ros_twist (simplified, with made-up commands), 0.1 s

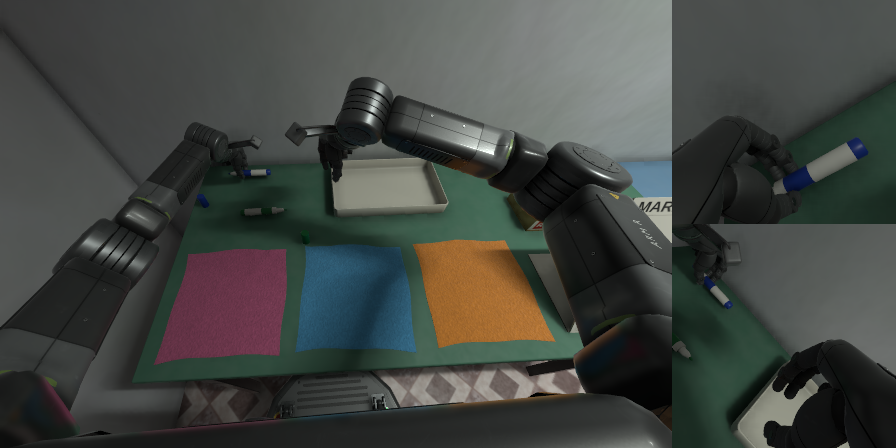R 530 -29 183, 0 1 -100, 97 26 0, 30, tips 14 25 124, 24 69 125, 6 70 125, -10 40 66, -22 40 59. L 704 240 36, 4 0 -100, -100 -8 -4, 13, tips 14 -32 125, 24 -59 126, 6 -61 125, -10 -42 56, -22 -42 51. Base. Head -4 52. Camera 84 -5 587, 59 -4 -81, -7 -100 0

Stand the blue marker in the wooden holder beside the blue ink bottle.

right_twist: {linear: {x: 0.000, y: 0.000, z: 0.000}, angular: {x: 0.00, y: 0.00, z: 0.00}}
right_gripper: {position: 0.030}
right_thumb: {thumb_x: 0.000, thumb_y: 0.000, thumb_z: 0.000}
right_index: {index_x: 0.000, index_y: 0.000, index_z: 0.000}
right_middle: {middle_x: 0.000, middle_y: 0.000, middle_z: 0.000}
right_ring: {ring_x: 0.000, ring_y: 0.000, ring_z: 0.000}
right_little: {little_x: 0.000, little_y: 0.000, little_z: 0.000}
left_twist: {linear: {x: -0.013, y: 0.000, z: 0.058}, angular: {x: 0.00, y: 0.00, z: 0.00}}
left_gripper: {position: 0.001}
left_thumb: {thumb_x: 0.012, thumb_y: 0.008, thumb_z: -0.001}
left_index: {index_x: 0.000, index_y: 0.000, index_z: 0.000}
left_middle: {middle_x: 0.000, middle_y: 0.000, middle_z: 0.000}
left_ring: {ring_x: 0.003, ring_y: -0.017, ring_z: -0.005}
left_little: {little_x: 0.000, little_y: 0.000, little_z: 0.000}
cmd_vel: {linear: {x: 0.000, y: 0.000}, angular: {z: 0.00}}
head: {pan: 0.00, tilt: 0.00}
